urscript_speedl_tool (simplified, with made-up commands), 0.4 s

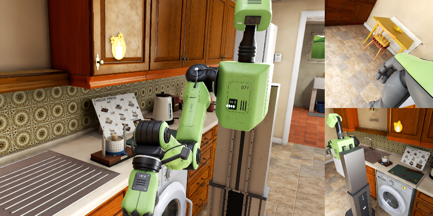R -23 394 489, 0 100 0, -21 0 -98, 49, tips 15 15 124, 24 79 125, 6 79 125, -10 40 66. Base. Camera 605, 1 22 98, 100 -4 0

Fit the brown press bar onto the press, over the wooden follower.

speedl(in_tool([-0.003, 0.000, -0.002, 0.00, -0.01, 0.00]), a=5)
rq_move(123)
set_thumb([0.000, 0.000, 0.000])
set_index([0.000, 0.000, 0.000])
set_middle([0.000, 0.000, 0.000])
set_ring([0.000, 0.000, 0.000])
set_base([-0.034, 0.000, 0.009])
